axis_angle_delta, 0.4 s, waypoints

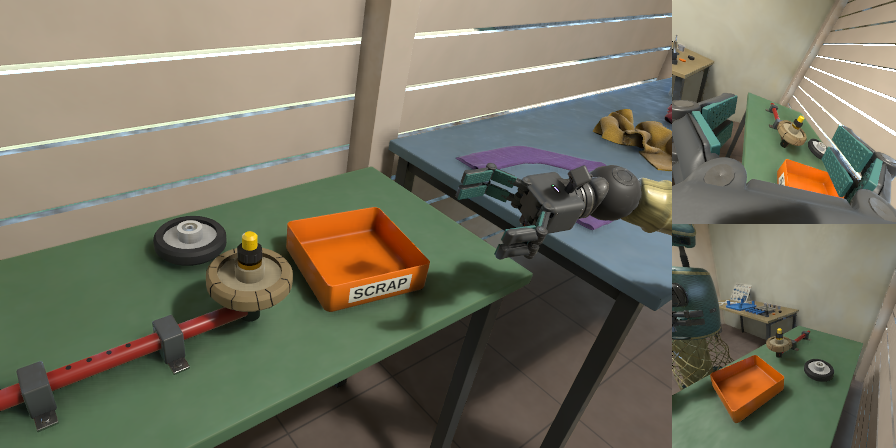R 500 -375 261, 61 79 -6, 78 -59 21, 112. Camera 347 275 628, 43 -72 -54, -82 -56 9

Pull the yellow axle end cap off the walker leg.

position: 13.7 3.0 7.0; rotation: 0.83 0.21 -0.52 19.8
